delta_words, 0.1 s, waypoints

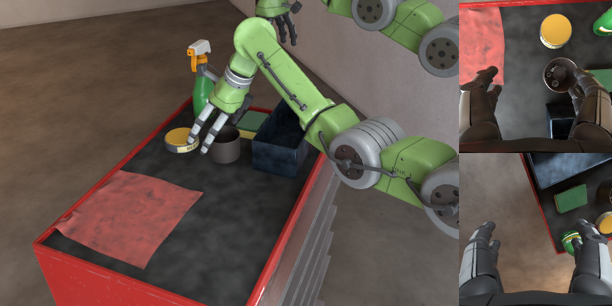R 96 455 1152, 0 100 0, -70 0 -71, 126, tips 18 -74 147, 18 74 147, -18 74 147, -18 -74 147. L -57 533 866, -37 91 20, 48 0 87, 124, tips 18 70 146, 18 -69 147, -18 -69 147, -18 70 146. Camera 1606, -2 57 82, 100 4 0

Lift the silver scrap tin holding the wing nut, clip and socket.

R right 23 up 2 away 22 tipaway 0 L right 19 down 9 away 35 tipaway 2 cw 1 tipleft 3 close 1t500499501i500500500m500500500r500500501
